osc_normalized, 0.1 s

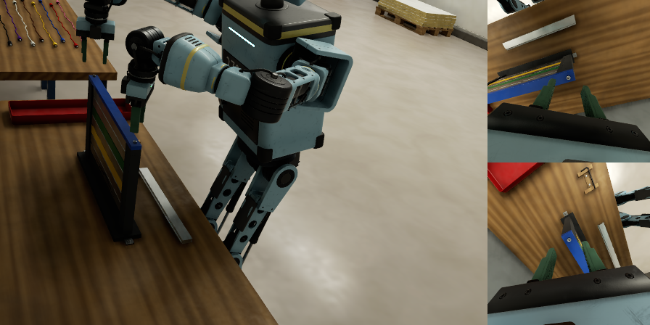R 500 -214 367, -1 1 -100, -96 27 1, 50. L 498 222 367, 0 -1 -100, 50 87 -1, 50. Base. Camera 889 1297 946, -49 -72 -49, -87 46 20

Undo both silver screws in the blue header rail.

[0.000, 0.000, -0.045, -0.014, 0.003, -0.071, 0.67, 0.000, 0.000, -0.050, 0.000, 0.000, -0.069, 0.68, 0.000, 0.000, 0.000]
